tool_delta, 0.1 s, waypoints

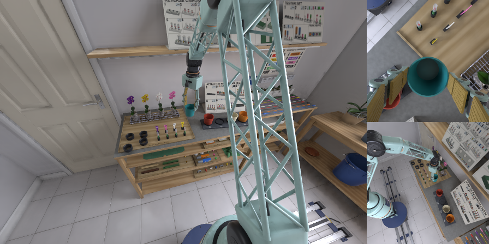R 56 530 825, -2 100 0, -79 -2 61, 86. Camera 744, 0 65 76, 100 0 0

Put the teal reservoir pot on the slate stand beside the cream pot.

R428427474501499500494
